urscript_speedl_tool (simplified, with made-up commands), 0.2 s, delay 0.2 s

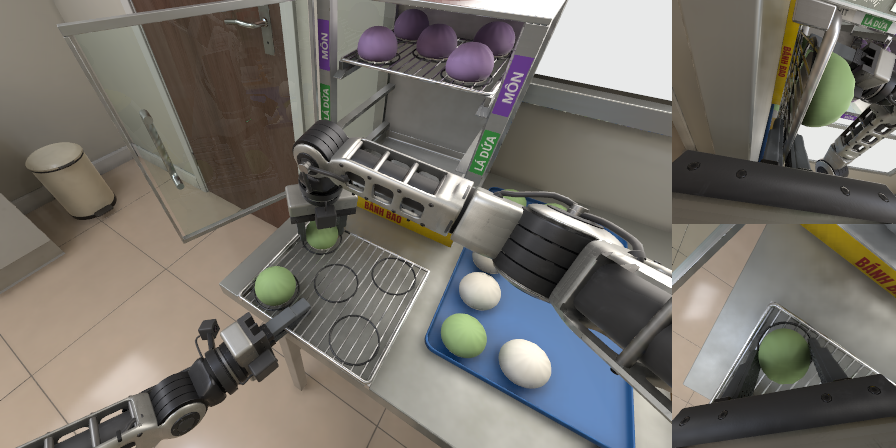R -28 436 388, -4 98 17, 97 0 22, 62. L -56 460 237, 75 -1 66, 0 -100 -1, 5. Base. Head 3 47. Camera 491, 0 73 68, 100 0 0

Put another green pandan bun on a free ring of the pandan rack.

right: speedl(in_tool([0.000, 0.000, 0.000, 0.00, 0.00, 0.00]), a=5)
right: rq_move(73)
left: speedl(in_tool([0.000, 0.000, 0.000, -0.03, 0.00, 0.02]), a=5)
left: rq_move(255)
set_base([0.000, 0.000, 0.00])
set_head([0.00, 0.00])
